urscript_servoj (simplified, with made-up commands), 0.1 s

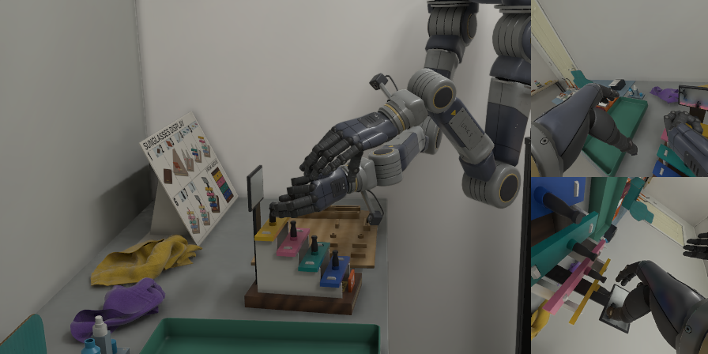R joints -48 38 -13 47 -76 -40 4, 586 204 1001, 92 -35 -18, 35 94 -2, 53, tips 15 13 125, 23 81 126, 7 80 126, -10 40 66, -22 39 60. L joints 14 17 17 117 14 -75 7, 512 352 1100, 46 -15 -87, -80 -49 -34, 96, tips 15 12 123, 21 -106 124, 4 -106 125, -13 -107 122, -28 -104 102. Torso joints 692. Base. Camera 751 1622 1438, -9 -96 -26, -99 11 -4
right: servoj([-0.8390, 0.6644, -0.2203, 0.8209, -1.3179, -0.7030, 0.0697])
right: rq_move(114)
right: set_thumb([0.015, 0.013, 0.125])
right: set_index([0.023, 0.081, 0.126])
right: set_middle([0.007, 0.080, 0.126])
right: set_ring([-0.010, 0.040, 0.066])
right: set_little([-0.022, 0.039, 0.060])
left: servoj([0.2445, 0.2900, 0.2887, 2.0407, 0.2426, -1.3100, 0.1183])
left: rq_move(0)
left: set_thumb([0.015, 0.012, 0.123])
left: set_index([0.021, -0.106, 0.124])
left: set_middle([0.004, -0.106, 0.125])
left: set_ring([-0.013, -0.107, 0.122])
left: set_little([-0.028, -0.104, 0.102])
set_torso([0.692])
set_base([0.000, 0.000, 0.0000])

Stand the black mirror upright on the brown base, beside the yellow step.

right: servoj([-0.9092, 0.6389, -0.1973, 0.9653, -1.2187, -0.7946, -0.0847])
right: set_thumb([0.015, 0.012, 0.125])
right: set_middle([0.007, 0.081, 0.126])
right: set_little([-0.021, 0.039, 0.060])
left: servoj([0.2442, 0.2905, 0.2884, 2.0395, 0.2418, -1.3092, 0.1186])
set_base([0.000, 0.000, -0.0002])
